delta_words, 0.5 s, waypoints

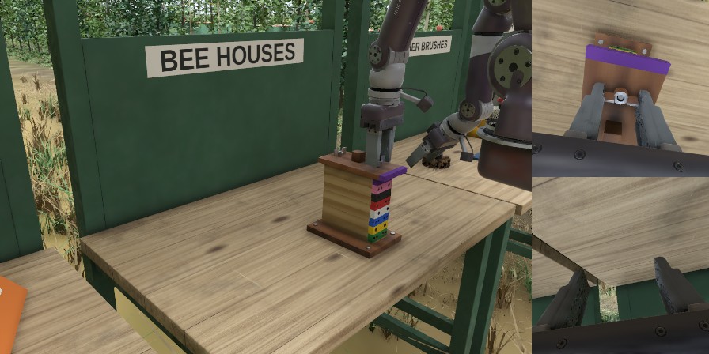R 454 401 1258, -37 77 52, -82 0 -58, 76. L 250 302 952, 0 100 1, -72 0 -70, 38. Base. Camera 514, 0 34 94, 100 0 0

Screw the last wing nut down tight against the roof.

R left 1 near 1 tipaway 0 L left 3 down 2 away 1 cw 10 open 8 B500500500
